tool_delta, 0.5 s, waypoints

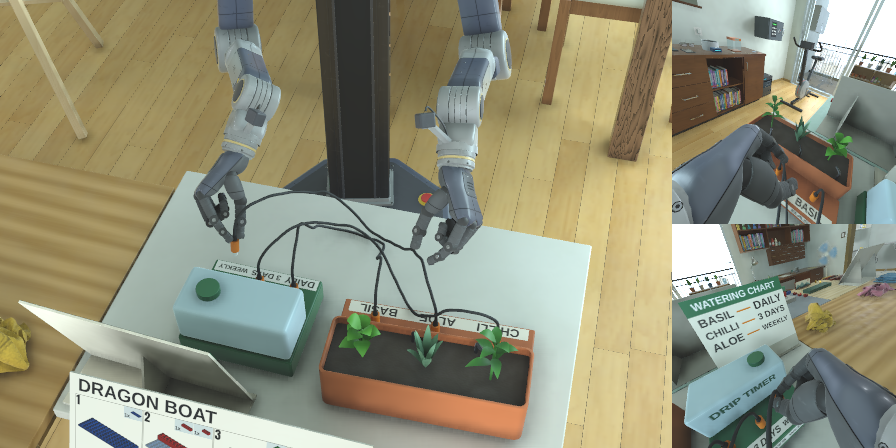R -228 1144 997, 27 69 -67, -93 0 -37, 0, tips 15 35 125, 16 54 126, 7 44 67, -10 41 60, -22 41 54. L 92 1101 913, -58 70 -42, -58 0 81, 13, tips 15 -27 124, 15 -66 125, 7 -43 74, -10 -40 66, -21 -39 60. Base. Camera 2045, -3 75 66, 100 5 0

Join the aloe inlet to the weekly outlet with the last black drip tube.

R482524529499500501501t501506499i501494498m500500500r500500500l500501499 L517516493489501510501t500500500i500500500m500500500r500500500l501501499
